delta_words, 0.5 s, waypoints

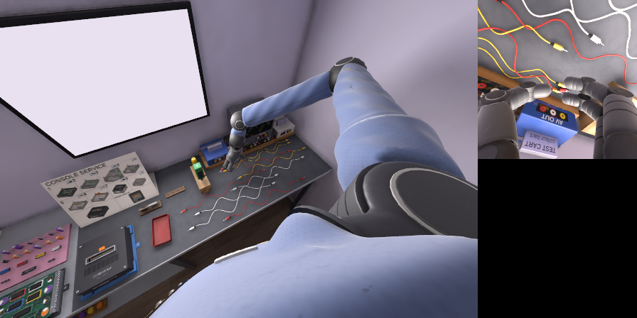R -39 818 594, -12 99 11, -60 2 -80, 19, tips 0 -22 158, 15 20 160, -15 19 160. Base. Head -29 52. Camera 927, 0 79 62, 100 0 0

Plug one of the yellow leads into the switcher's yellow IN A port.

R right 32 down 26 near 13 tipnear 1 ccw 36 tipright 2 close 2t500502501i500499500m500499500 B500500500
